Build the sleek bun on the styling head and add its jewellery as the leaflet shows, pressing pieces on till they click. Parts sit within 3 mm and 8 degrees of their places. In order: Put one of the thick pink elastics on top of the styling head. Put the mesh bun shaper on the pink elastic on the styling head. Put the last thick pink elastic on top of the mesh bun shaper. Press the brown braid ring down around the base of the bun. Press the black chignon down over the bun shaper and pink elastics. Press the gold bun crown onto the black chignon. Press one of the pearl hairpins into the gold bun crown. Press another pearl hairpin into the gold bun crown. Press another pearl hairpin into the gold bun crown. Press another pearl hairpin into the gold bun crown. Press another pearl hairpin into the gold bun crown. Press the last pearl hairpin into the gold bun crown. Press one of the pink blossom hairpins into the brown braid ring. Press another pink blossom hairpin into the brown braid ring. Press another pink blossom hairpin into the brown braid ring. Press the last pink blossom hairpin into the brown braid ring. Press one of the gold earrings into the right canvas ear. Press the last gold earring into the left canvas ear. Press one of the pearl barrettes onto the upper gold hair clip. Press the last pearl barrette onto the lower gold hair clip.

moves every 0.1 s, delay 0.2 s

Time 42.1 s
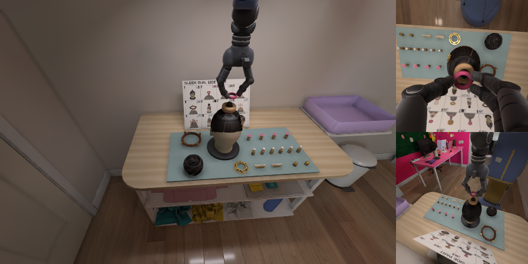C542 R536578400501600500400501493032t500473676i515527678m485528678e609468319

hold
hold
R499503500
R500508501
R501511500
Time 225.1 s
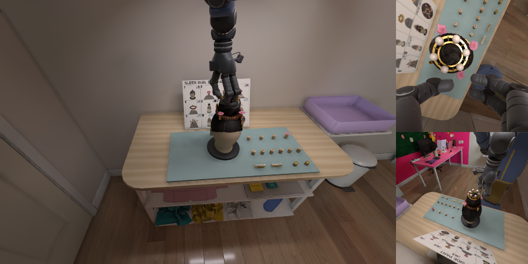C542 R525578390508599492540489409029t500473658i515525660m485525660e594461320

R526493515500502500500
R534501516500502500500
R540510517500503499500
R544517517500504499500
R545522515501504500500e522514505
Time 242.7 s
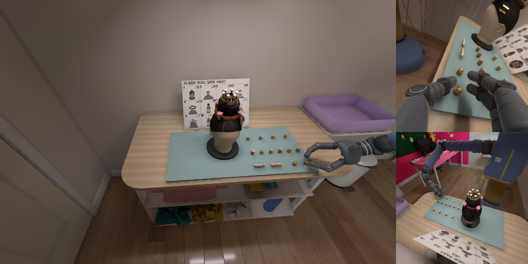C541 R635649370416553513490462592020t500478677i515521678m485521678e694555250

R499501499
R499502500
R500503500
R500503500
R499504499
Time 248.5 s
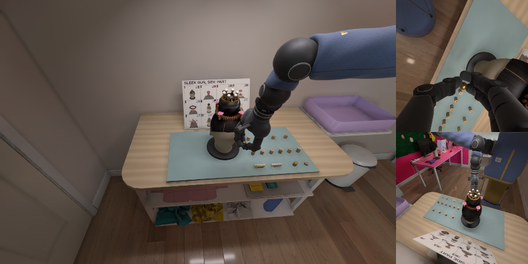C542 R545615363493597521454478586000t500489676i515504676m485518679e651508315

R461498509501499488500
R460500511501499489500t500506498m500489496
R460503514501499489500
R461505518501499488500e424493527
R461508521501499487500e421496524
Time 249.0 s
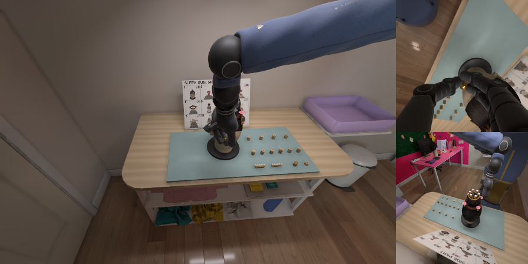C542 R525614368513597523449487585000t500489676i515504676m485518679e614496336

R461511525501499488500e420499519
R464516529501499488500e420502515
R469520531501499488500e420499508
R476524531501499489500e423495501
R487524529501499491500e432492495
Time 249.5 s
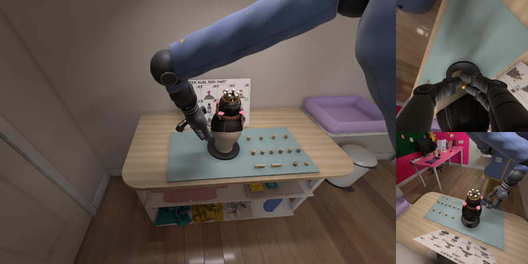C542 R506620380534591523446498584000t500489676i515504676m485518679e573494347

R498522524501499493500e447492493
R508520516501499496500e471501497
R514515509501500497500
R514510504
R508503500
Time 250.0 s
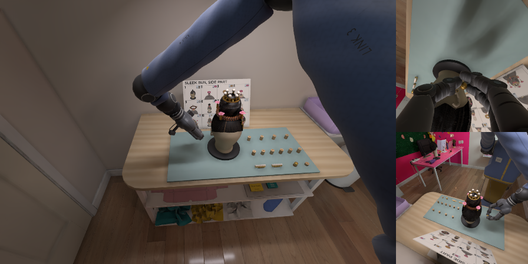C542 R502632394548585524446507584000t500489676i515504676m485518679e542491346

hold
hold
R499499500
R500499500
R502499501500500499500
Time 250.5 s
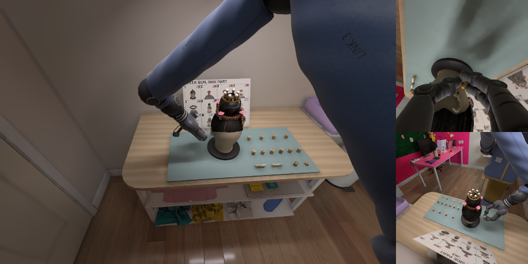C542 R505634395549584524446507584000t500489676i515504676m485518679e542492346

R504498501
R505498501500500499500
R505497501
R505497501500501499500
R505498501
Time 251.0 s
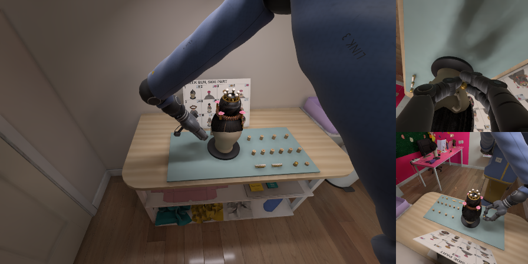C542 R507634396549584524446508584000t500489676i515504676m485518679e543492346

R504499501500500499500
R505499500501500499500
R505498500
R505498500
R505498500
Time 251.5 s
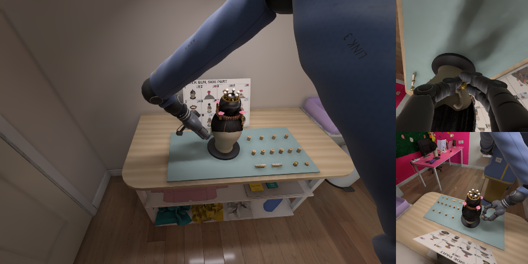C542 R510634396551583524447508584000t500489676i515504676m485518679e544492347

R505499499
R505499499
R505499500t500505498m500488496
R505499500
R499499499
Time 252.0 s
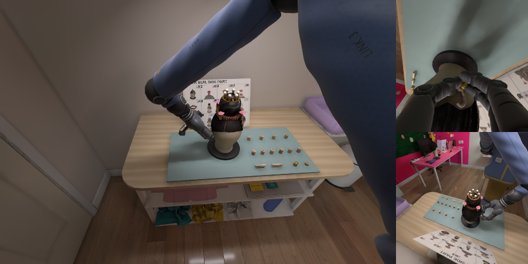C542 R513634397551583524447508584000t500489676i515504676m485518679e546492347

hold
hold
hold
hold
hold
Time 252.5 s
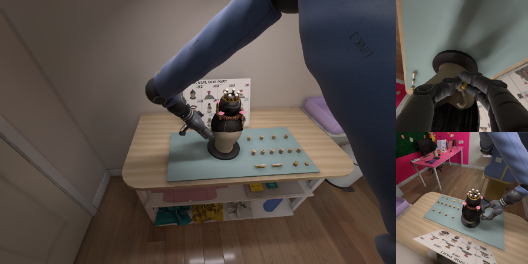C542 R513634397551583524447508584000t500489676i515504676m485518679e546492347

Rt500503499m500493498
Rt500501500m500499500
R499499499t500499500i500501500m500501500
Rt500497500i500503500m500502500
R499499500t500496499i500505500m500503499
Rt500492500i500510501m500505499
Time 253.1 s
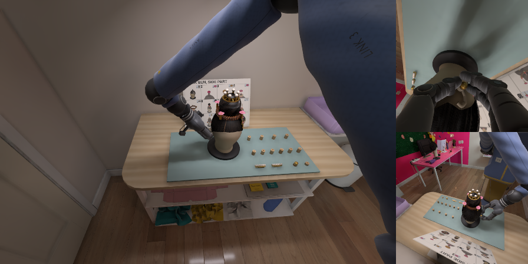C542 R513634397551583524447508584002t500488677i515505676m485520679e546492347

Ri500510501m500504499
Ri500509502m500500499
Rm500496500
R499498500i500503501
R499498501
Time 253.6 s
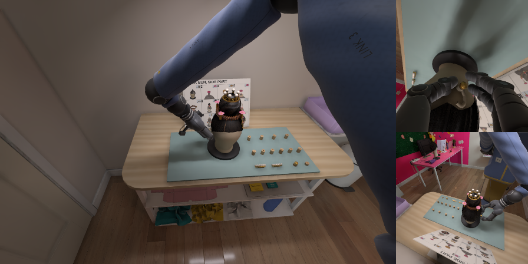C542 R512634397551583524447508584018t500480677i515517677m485524678e546492347

R499498502i500501500m500498500
R499499501
R498499500i500501500
R495499498
R492499497
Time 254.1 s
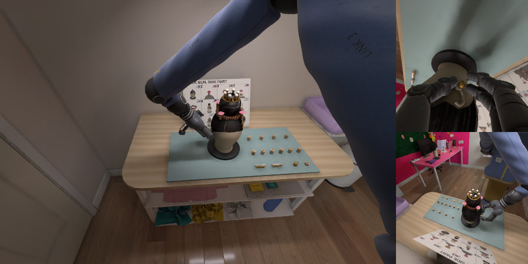C542 R512634398551583524447508584017t500480677i515519678m485519678e546492347

R490499494
R491499491
R494500488e494499499
R497500488e493495497
R500499491e492493495
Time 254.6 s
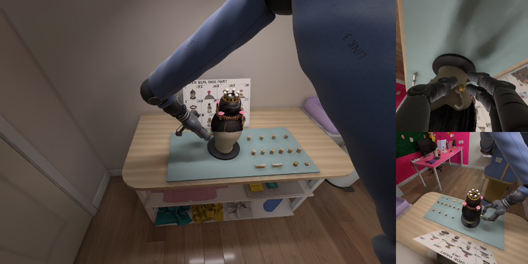C542 R508634394551583524447508584017t500480677i515519678m485519678e543492346

R502499495e493493495
R504499498e496494496
R508499500e503497499
R509499500e506500501
hold
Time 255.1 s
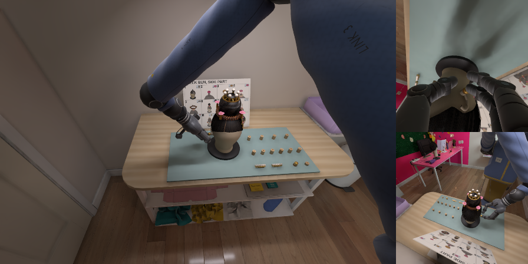C542 R510634392551583524447508584018t500480677i515519678m485521678e540488344

R504499500
R499499499m500497500
R497499499
R497499499m500497500
Rm500497499
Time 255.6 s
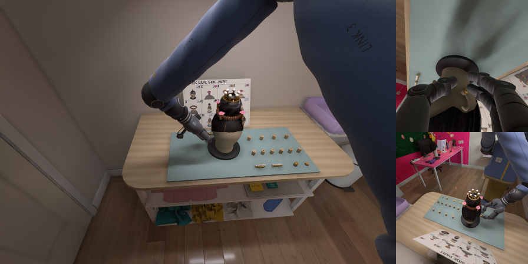C542 R510634392551583524447508584018t500479677i515519678m485521678e541488344

hold
hold
R488499498t500498500i500502501m500500499
R477499497
R472498492500500502500i500502500m500502500
R476496486500500504500m500502501e498498498
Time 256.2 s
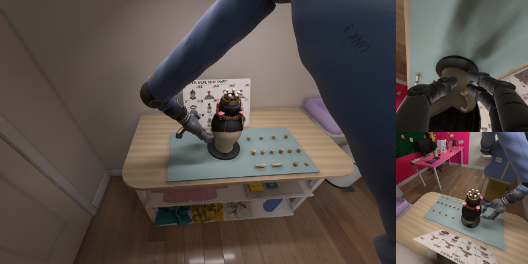C542 R508634392551583524447508584017t500479677i515519678m485518678e539488344

R485494477500500507500e512493498
R494492469500501508500e525489498
R508490463500501510500e544486498
R519489460499501512500e558483495
R529489463499501513500e568478490
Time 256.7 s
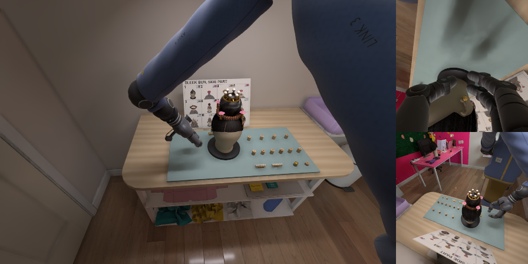C542 R498632383544587524447504585021t500478677i515521678m485521678e540486343

R535491468499501514500e576483487
R537492474499501514500e584491487
R538493481498501513500e587499486
R538495485498501513500e586504483
R537497488498501513500e585509479
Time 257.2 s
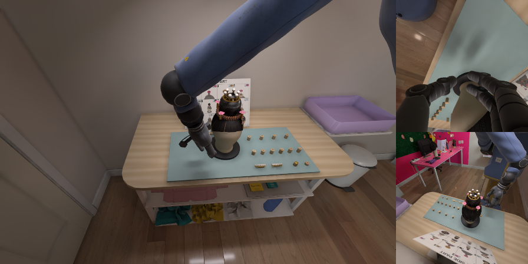C542 R514628365521595524449490585021t500478677i515521678m485521678e582476336

R535496491499501512500
R534497494499501511500
R534497494499501511500
R533498496499501512500e576522464
R533498498499501512500e574524460
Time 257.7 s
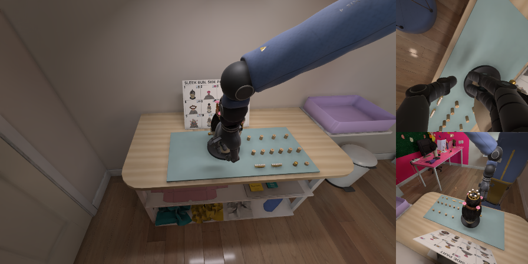C542 R530627361503598522452482586021t500478677i515521678m485521678e616480326

R534499499499501512500e571528456
R534499500499500512500
R535500501499500512500
R535500502498501512500
R536501503498501513500e553536447
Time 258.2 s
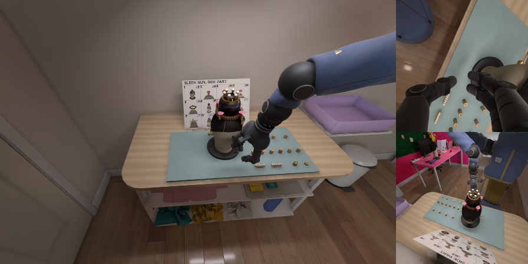C541 R548626360481596520458474587021t500478677i515521678m485521678e652493305

R539501503499501514500e549537443
R542502503499501514500e545539442
R547503506498501516500e541544442
R552505507497501518500e535544443
R555507508497501518500e528541449
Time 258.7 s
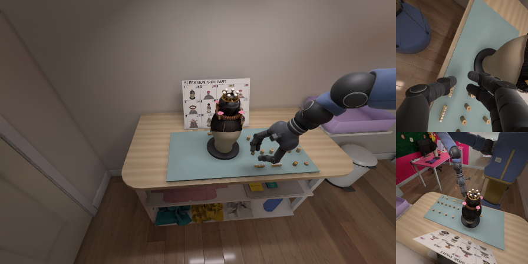C541 R567627362460590518467467588021t500478677i515521678m485521678e678511277

R556508509498501518500e520537458
R555511508498501517500e514531468
R555513508498501516500
R552517507497500515500
R549521506498500514500
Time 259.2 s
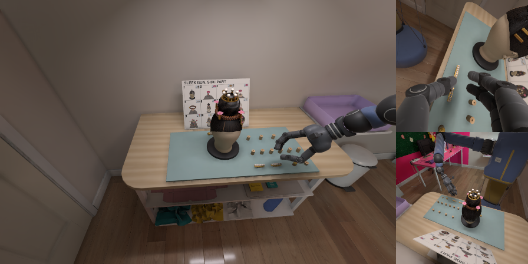C541 R595631366433573515479463590021t500478677i515521678m485521678e691530253

R538523504498500511500e503517502
R529526501498501508500e500515507
R516524500499500506500e501516508
R507521500500500504500e501520506
R501513500e500517504
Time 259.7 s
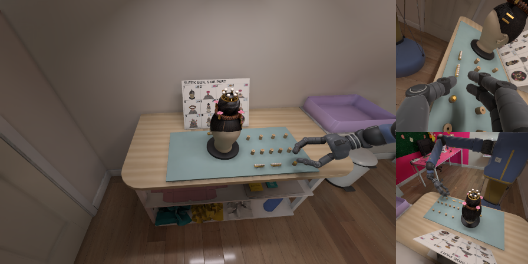C541 R619644369418556512489463592021t500478677i515521678m485521678e693543252

Re501509501
R499498499500501500500
hold
R499499499
R499501500
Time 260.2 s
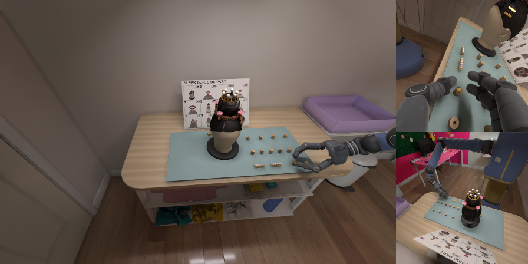C541 R620649369416553512490463592021t500478677i515521678m485521678e693547252

R500503500
R500504500e499508503
R500504499e499509502
R499504499e500508502
R499504500
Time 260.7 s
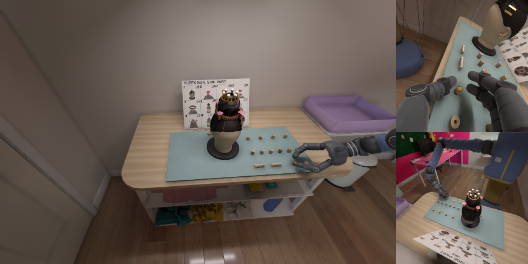C541 R621650369416553512490463592021t500478677i515521678m485521678e694548252

R499504500
R500504499
R499504499e501510501
R499504499e500511501
R499505499e500507503
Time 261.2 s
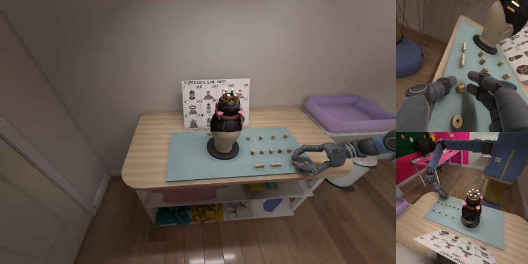C541 R621653369416553512490463592021t500478677i515521678m485521678e694550253

R499504500e498504504
R499504500
R499498500
hold
hold
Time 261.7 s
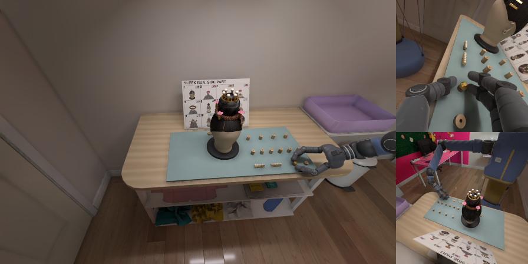C541 R621655369416553512490463592020t500479676i515521678m485521678e694553253

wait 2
Rt500499500
Rt500505500i500495500m500495500
R499498500
R499497500t500505500i500495500m500494500
Rt500505500i500495500m500500499
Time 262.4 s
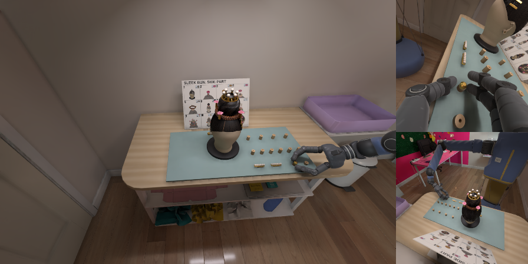C541 R621655369416553512490463592019t500479677i515521678m485520678e694553253

Rt500505500i500495500
Rt500505500i500495500
Rt500499500i500495500
Ri500495500
Rt500501500i500499500
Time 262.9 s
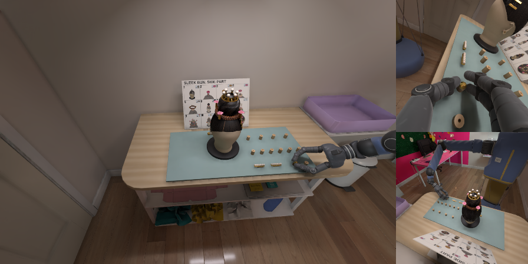C541 R621655369416553512490463592007t500486677i515513678m485519678e694553253

Rt500506498i500499499m500497499
Rt500509497i500497498m500495499
Rt500509497i500495498m500493498
Rt500507497i500496498
Rm500491497
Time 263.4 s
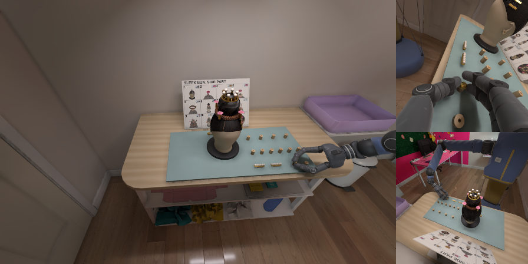C541 R621655369416553512490463592003t500488676i515508677m485519678e694553253

hold
R499493500501499500500t500506498
R498483500502498499500i500499500
R496476501507495497500
R493473503513490495500
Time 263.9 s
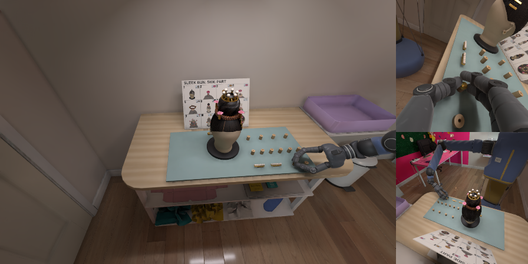C541 R621653369416553512489462592000t500489676i515505676m485519678e694552252

R489473508518484494500e497481515
R485475512522481492500e492477522
R482479515524479492500e494482523
R480482515524477492500e493489526
R480485515523477492500e490488529
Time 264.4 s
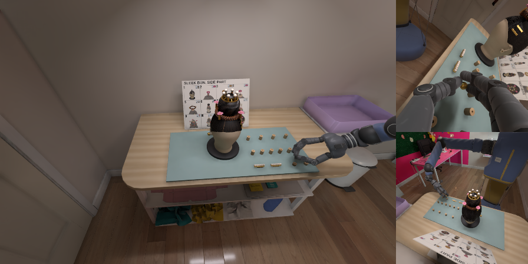C541 R617642373419558509468443575000t500490676i515505676m485519678e692545256

R480487515523476493500e489481530
R480489514523476493500e488485529
R481490514523475494500e489488528
R481492513522475494500e487487529
R481492514522474495500e484481531
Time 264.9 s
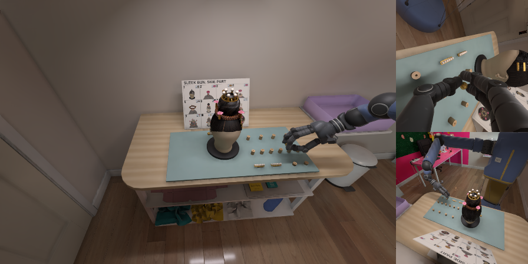C541 R607635380424565503437426525000t500490676i515505676m485519678e688536269

R480493514522474495500e484486530
R480493514521474495500e484491530
R480494514521473496500e482487530
R481495514520473497500e481488530
R481494514519472497500e481491530
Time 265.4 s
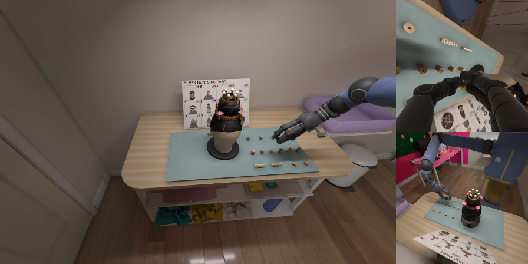C541 R598632388431572496433434465000t500490676i515505676m485519678e680530284

R480495513519472497500e478488531
R480496514519472498500e475483531
R479495514518471499500m500490497e476488530
R478496514517471499500e474491531
R478498514517470500500e474494531
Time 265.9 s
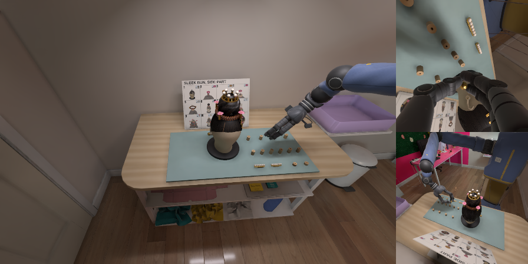C542 R589631395438578489462458417000t500490676i515505676m485519678e669522299

R476498514517470500500e472494531
R475499513516471501500
R475500512514472501500e469492529
R476501511512475501500e472498527
R477503508511478501500e475500524
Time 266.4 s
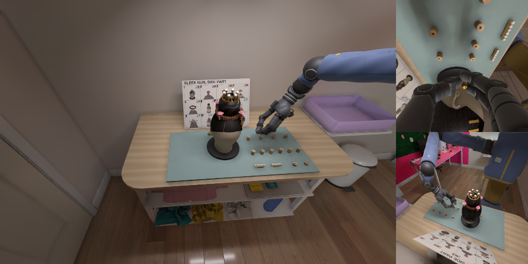C542 R577630402446582482513486402000t500489676i515505676m485519678e656516314

R478505505509481501500e477497520
R481505502507485501500
R483506500505490501500
R488504499503495501500
hold
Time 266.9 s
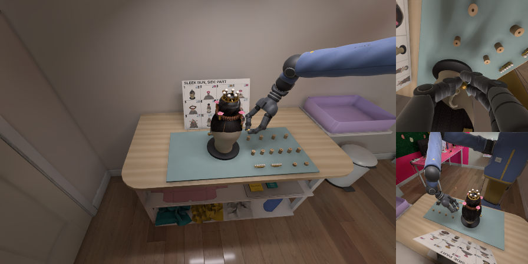C542 R567633406452585476549504413000t500489676i515505676m485519678e644514324

hold
R499499499500500500500
hold
R498499499
R497498498500501502500
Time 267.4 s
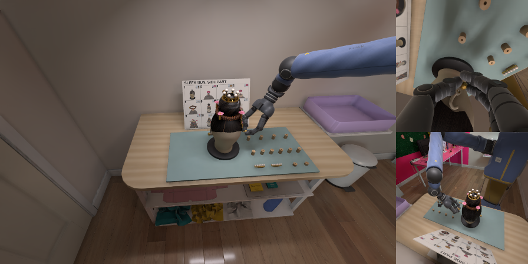C542 R564634406452585476553507416000t500489676i515505676m485519678e642514326

R496498497500502503500
R496499496500503503500t500505498m500489496
R495498497500503502500
R494499497500503502500
R494499497500502503500
